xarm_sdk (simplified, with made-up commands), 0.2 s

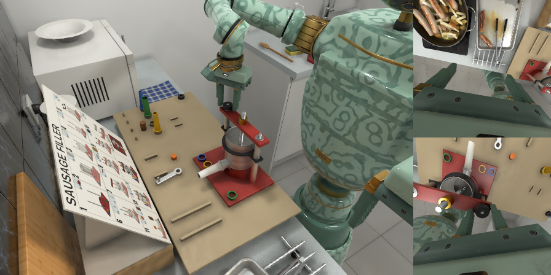R 375 -204 276, 0 0 -100, 51 -86 0, 38. L 477 324 412, 0 0 -100, 0 -100 0, 110. Base. Camera 741 336 730, -35 -65 -67, -88 48 -1
right.set_servo_cartesian([375.5, -203.8, 275.8, -179.7, 0.2, 30.4])
right.set_gripper_position(295)
left.set_servo_cartesian([476.6, 324.5, 412.4, 180.0, 0.0, 0.1])
left.set_gripper_position(850)
base.move(0.0, 0.0, 0.0)

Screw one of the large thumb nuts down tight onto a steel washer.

right.set_servo_cartesian([375.2, -204.0, 276.5, -179.9, -0.1, 57.8])
base.move(0.0, 0.1, 0.0)
